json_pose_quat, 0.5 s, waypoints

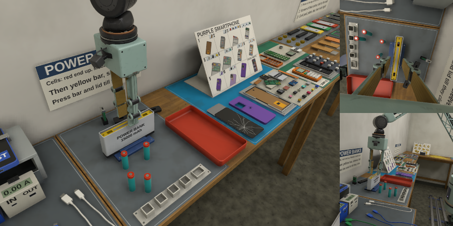R 767 458 132, 1 -1 -100, 100 -1 1, 46. Camera 248 767 597, 58 -54 -61, -67 -74 3
{"arm": {"position": [0.767, 0.458, 0.132], "rotation": [0.005, 0.709, 0.705, 0.001], "gripper": 0.046}}

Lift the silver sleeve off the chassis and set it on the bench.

{"arm": {"position": [0.767, 0.459, 0.100], "rotation": [-0.001, 0.710, 0.705, 0.001]}}
